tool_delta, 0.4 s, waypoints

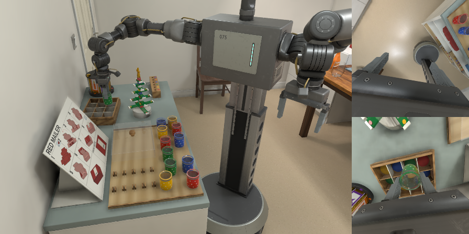R -405 655 1331, 0 100 1, 6 1 -100, 49. L 383 442 694, 0 100 0, -69 0 73, 110. Base. Camera 801, -1 52 85, 100 1 0

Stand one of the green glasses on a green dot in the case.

R500500540500500500494 L500500500 B500500500
